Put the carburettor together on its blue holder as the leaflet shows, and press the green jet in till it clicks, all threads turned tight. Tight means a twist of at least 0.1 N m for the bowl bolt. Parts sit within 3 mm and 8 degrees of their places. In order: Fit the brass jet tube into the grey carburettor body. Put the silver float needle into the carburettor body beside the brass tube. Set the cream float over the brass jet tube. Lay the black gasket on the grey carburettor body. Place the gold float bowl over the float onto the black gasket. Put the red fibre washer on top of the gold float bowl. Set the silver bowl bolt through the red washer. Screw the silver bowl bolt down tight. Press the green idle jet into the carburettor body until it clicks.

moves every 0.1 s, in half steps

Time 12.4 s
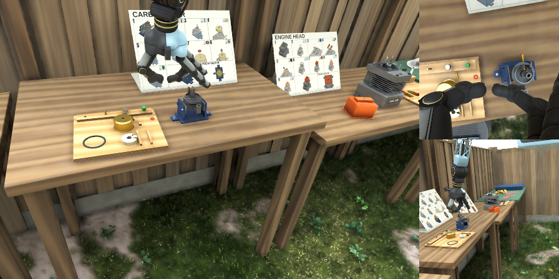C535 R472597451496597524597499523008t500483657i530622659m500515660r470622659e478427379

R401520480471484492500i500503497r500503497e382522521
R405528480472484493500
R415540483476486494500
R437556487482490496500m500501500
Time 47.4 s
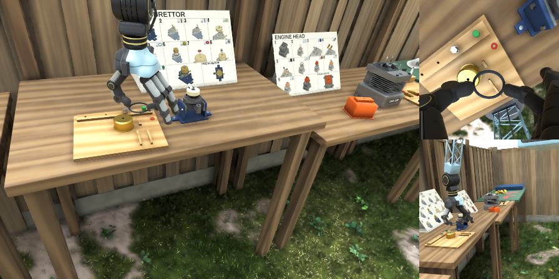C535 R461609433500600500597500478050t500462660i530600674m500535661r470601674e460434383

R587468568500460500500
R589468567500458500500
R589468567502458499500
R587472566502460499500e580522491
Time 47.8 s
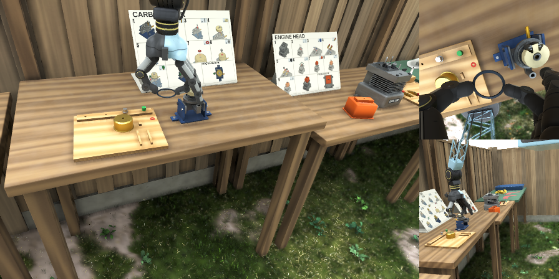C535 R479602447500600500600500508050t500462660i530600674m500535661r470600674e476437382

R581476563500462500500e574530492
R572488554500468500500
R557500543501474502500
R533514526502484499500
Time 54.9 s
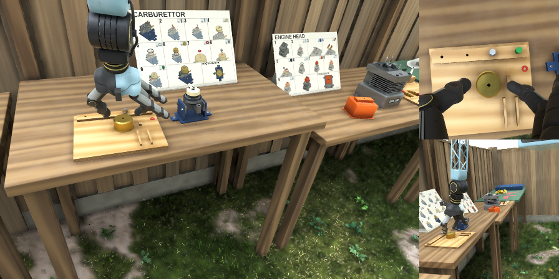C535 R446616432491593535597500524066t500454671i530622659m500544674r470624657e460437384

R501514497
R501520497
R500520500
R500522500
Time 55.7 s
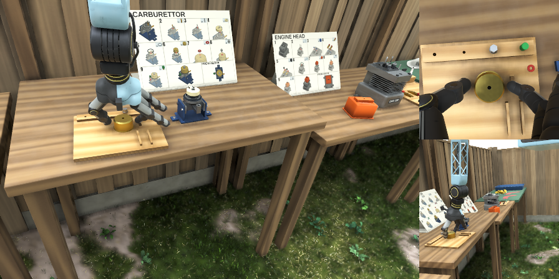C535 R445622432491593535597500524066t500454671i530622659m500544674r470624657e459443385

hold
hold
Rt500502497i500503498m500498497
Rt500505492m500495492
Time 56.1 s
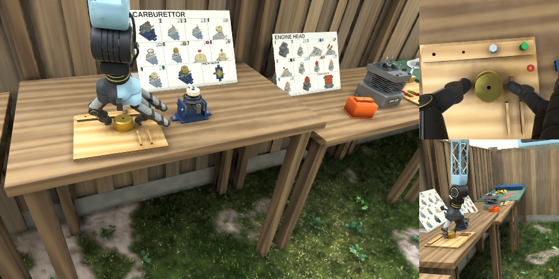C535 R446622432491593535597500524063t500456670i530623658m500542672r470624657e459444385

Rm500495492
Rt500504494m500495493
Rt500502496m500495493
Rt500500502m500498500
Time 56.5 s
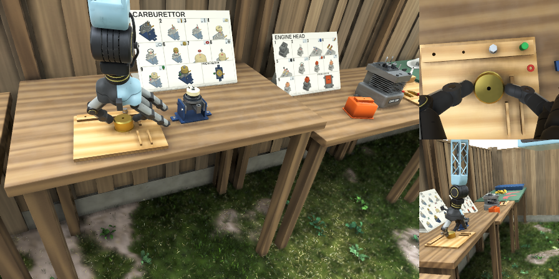C535 R446622432491593535597500524053t500460662i530624657m500537663r470624657e459444385

Rt500500506i500495504m500496502r500497502
Ri500493506r500493506
Rt500503501i500492506m500493496r500493506
Rt500504498i500492506m500494496r500492506
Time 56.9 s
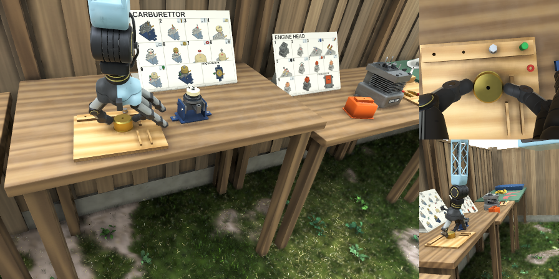C535 R446622432491593535597500524053t500459667i530617663m500535664r470618663e459444385

Rt500505496i500492506r500492506
Ri500492505m500496499r500494505
Ri500492505r500493505
R500496500i500492505r500497502
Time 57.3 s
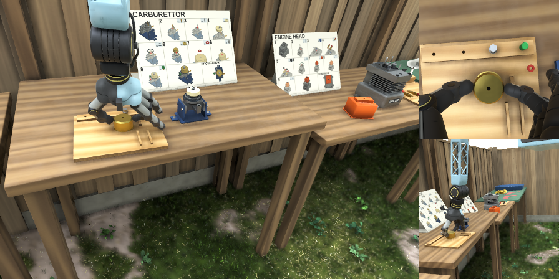C535 R446622432491593535597500524053t500460665i530607669m500536663r470608670e459444385

R500486500t500503499i500494504m500495498r500500499
R504474500i500494504
R517454504
R534436511
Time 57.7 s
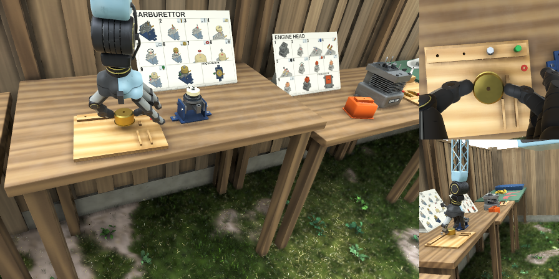C535 R448616433491593535597500524053t500459665i530601674m500536663r470605672e460439384

R557432521
R576442527500498500500
R591456532
R599466536500498500500
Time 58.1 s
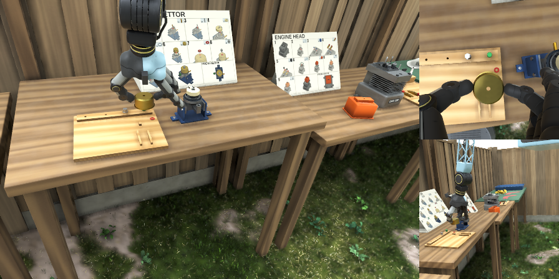C535 R464605439491593535597500525053t500459665i530600674m500536663r470605672e474429380

R601468535500498500500
R601468537
R599470536
R596474534500498500500
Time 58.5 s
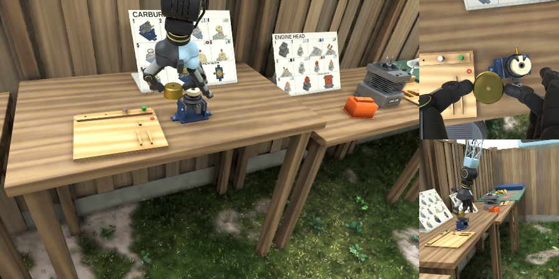C535 R484599446491593535597499526053t500459665i530600674m500536663r470605672e495428375

R587480532
R574488526501498502500
R549498518
R529504510
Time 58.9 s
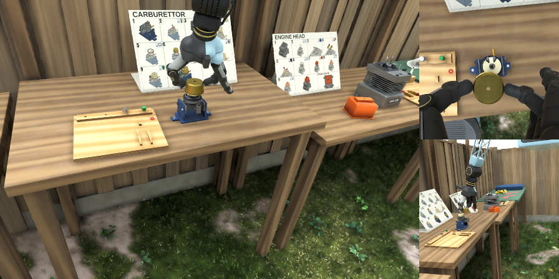C535 R497597451490593535596500527053t500459665i530600674m500536663r470605672e510430370

R510506505
hold
hold
hold
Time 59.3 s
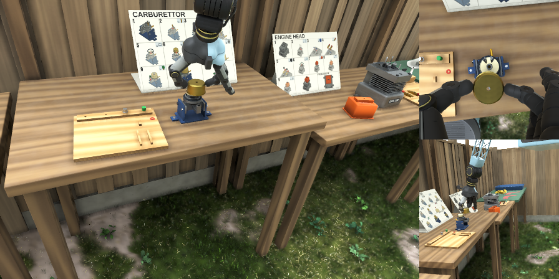C535 R498597451490593535596500527053t500459665i530600674m500536663r470605672e511432369

R498500507
R495500515
R493502520
R494500524
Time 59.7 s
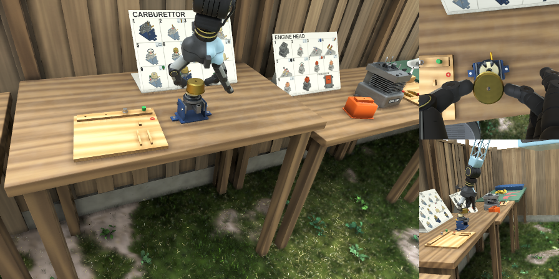C535 R498598454490593535596500527053t500459665i530600674m500536663r470605672e510433370

R494502524
R493502526
R491502522
R493502520
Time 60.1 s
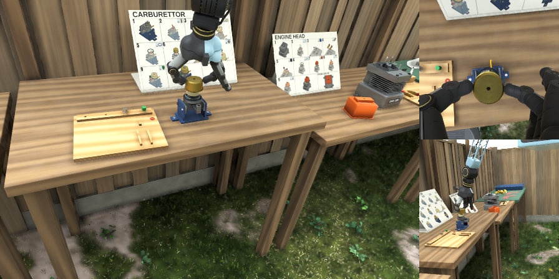C535 R496598459490593535596500527053t500459665i530600674m500536663r470605672e509436372

R497502514
R499502509
R500504504501500502500
R498508501
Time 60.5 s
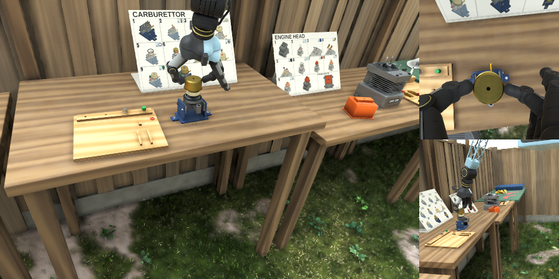C535 R496599461490593535596501527053t500459665i530600674m500536663r470605672e508437372

R502516499
R500524500
R499532498
R500530500
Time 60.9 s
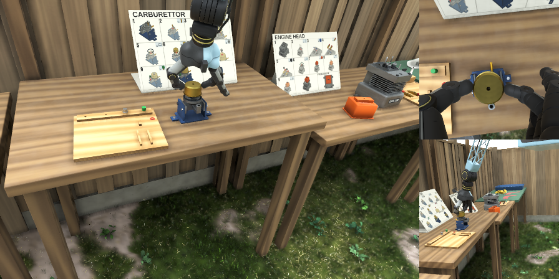C535 R496605461489593535596501527053t500459665i530600674m500536663r470605672e509442373

R500520500
R500510500
hold
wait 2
Rt500502500m500498500r500503498
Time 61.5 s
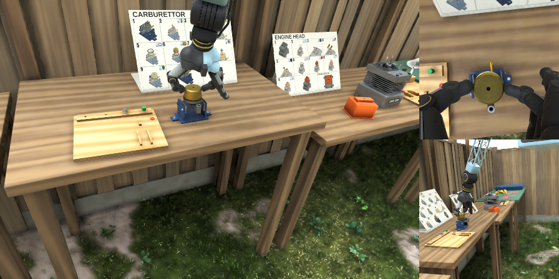C535 R496607461489593535596501527053t500459665i530600674m500536663r470605672e509444374

Rt500499500m500499500r500501500
Rt500499501m500500501
Rt500499502m500501502
Rm500501503r500499500
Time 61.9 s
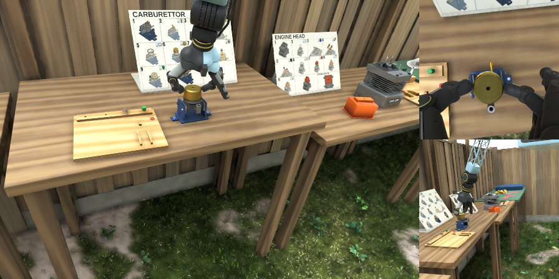C535 R496607461489593535596501527056t500457666i530600674m500537665r470605672e509444374

Rt500500502i500502499m500502504r500500501
Rt500495507i500504498m500505508r500502499
Rt500496505i500514491m500505507r500512492
Rt500498503i500515490r500510493
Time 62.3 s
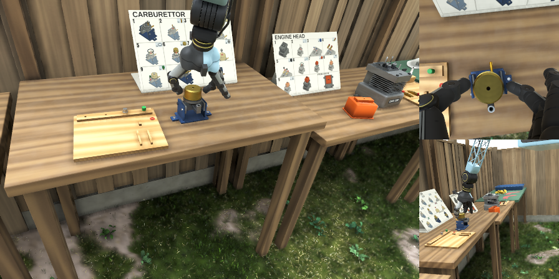C535 R496607461489593535596501527067t500453672i530609669m500543673r470611668e509444373

Rt500501500i500515490r500514489
Ri500512491
Rr500508493
Ri500504496r500505496
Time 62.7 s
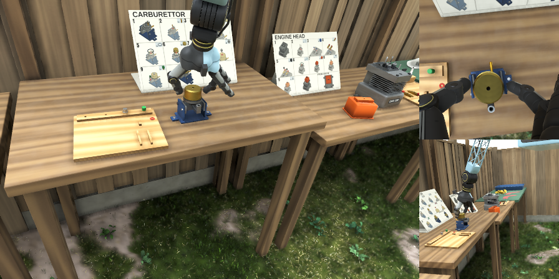C535 R496607461489593535596501527066t500454672i530623659m500543673r470620661e509444373

Ri500502498r500505496
Ri500502498r500504496
Ri500505496
Rr500503497
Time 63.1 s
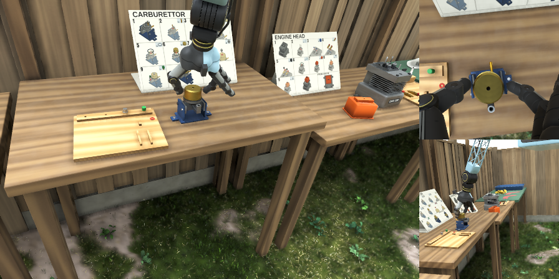C535 R496607461489593535596501527065t500455672i530624658m500543673r470621660e509444373

R499494498i500502498r500503497
R499482498
R499462498499498498500
R497442499497496499500
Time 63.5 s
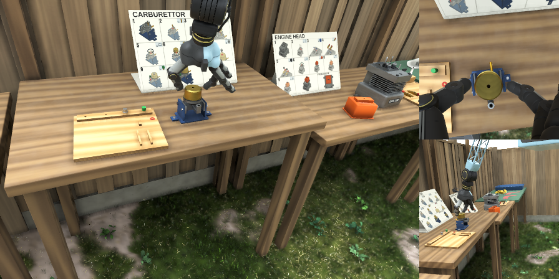C535 R496603461490593535596501527065t500455672i530625657m500543673r470621661e509441373

R490436497497490497500t500503495m500496495e503450486
R482448492494482496500t500507489m500493489e500460489
R472472487493472492500t500509487m500491488e496478495
R458498484490460491500t500509490m500491492e491498504
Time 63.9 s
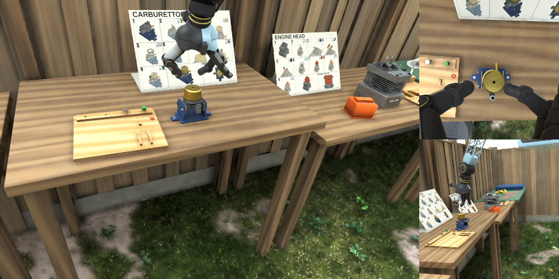C535 R491593459489595529591498542048t500463661i530625657m500534662r470621661e508432371

R448514481487452488500t500506495m500490497e483514513
R445522480486446486500t500504498m500490499e478522517
R443524479485444484500t500503500m500490499e469524520
R442524477485444484500t500503501m500495500
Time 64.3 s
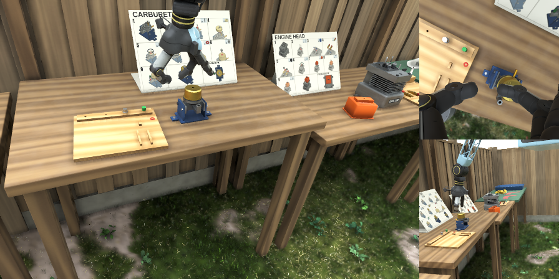C535 R482597455489598518572495570032t500469656i530625657m500524660r470621661e504436374

R442522477486444486500t500504501m500495500
R443522479488444485500t500504501m500496500
R447528479488450485500t500506501m500496500
R454536481489458487500
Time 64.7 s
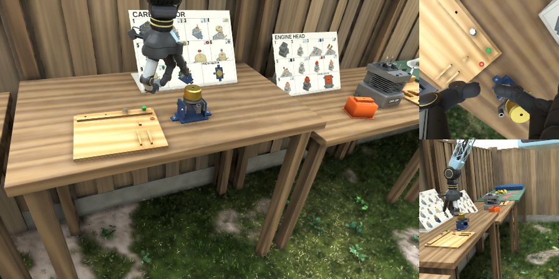C535 R469603449496600505535497593021t500474658i530625657m500518660r470621661e495440378

R465548486490468491500t500505500
R478564491493478494500t500504500e477560517
R487574494497486497500t500504500e484568515
R492574496499492498500t500500499i500499501m500498499e489566511
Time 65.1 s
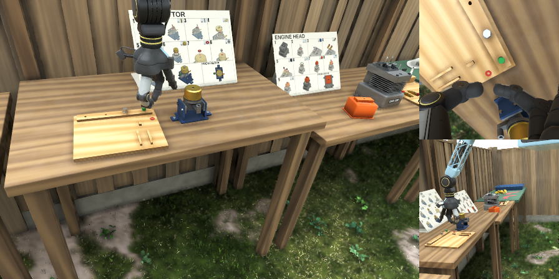C535 R465616448500600500521500598015t500478658i530625657m500517660r470621661e489451382

R496562500t500502499i500494505m500495498r500500499
R497546499t500499500i500500499m500501500r500504496
R501526502t500502501i500502498m500502501
Rt500502500r500505496
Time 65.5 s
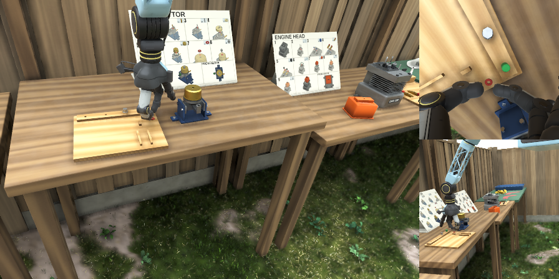C535 R465624448500600500520500598014t500479658i530624657m500517660r470619662e488460383

R500500500r500505496
Rr500505496
hold
R500502500r500502498
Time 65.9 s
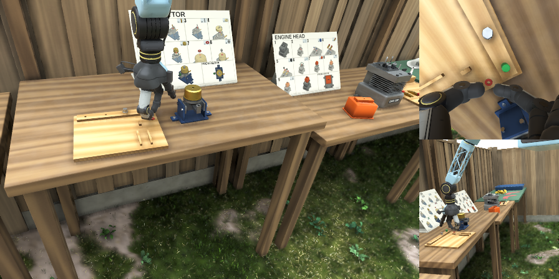C535 R465624447500600500520500598013t500480658i530625656m500517660r470624658e488460383

R502508499
R501514497
R501520497
R499518498
